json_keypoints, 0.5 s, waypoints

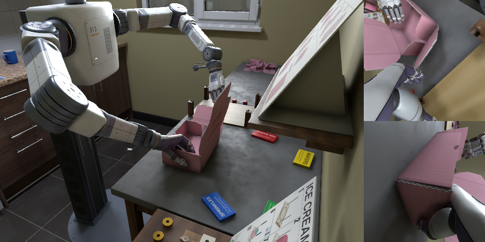R 495 -138 32, 76 -14 -63, 14 99 -4, 6, tips 14 36 124, 21 57 125, 4 57 125, -13 58 121, -27 58 109. L 546 272 102, 43 16 -89, 7 98 21, 94, tips 15 9 124, 21 -102 126, 4 -97 127, -13 -104 122, -28 -102 103. Base. Camera 713 -860 602, -27 84 -47, 95 30 -2
{"right": {"points": [402.8, -122.0, 107.7, 492.8, -150.9, 32.6, 496.4, -125.6, 31.5], "thumb": [13.8, 36.5, 124.1], "index": [20.6, 57.2, 124.7], "middle": [3.9, 56.9, 125.0], "ring": [-12.6, 57.9, 121.1], "little": [-27.4, 57.8, 109.1]}, "left": {"points": [494.0, 253.5, 208.4, 550.1, 327.8, 113.6, 542.2, 216.6, 90.2], "thumb": [14.8, 9.4, 123.8], "index": [21.0, -101.6, 125.5], "middle": [4.2, -97.3, 126.8], "ring": [-12.7, -103.9, 121.9], "little": [-28.3, -102.3, 103.3]}, "base": [0.0, 0.0, 0.000]}

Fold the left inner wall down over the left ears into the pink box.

{"right": {"points": [403.2, -123.2, 101.9, 494.1, -149.1, 27.2, 496.9, -128.8, 26.4], "thumb": [18.0, 48.3, 121.4], "index": [20.5, 55.4, 124.4], "middle": [4.3, 54.3, 123.3], "ring": [-12.5, 58.5, 121.2]}, "left": {"points": [482.3, 204.3, 220.7, 541.4, 230.6, 113.3, 535.8, 158.7, 116.9], "thumb": [15.7, -23.8, 126.0], "index": [20.9, -82.9, 127.8], "middle": [3.9, -90.2, 125.9], "ring": [-12.0, -96.3, 121.2], "little": [-27.4, -96.4, 106.8]}, "base": [0.0, -0.2, -0.001]}
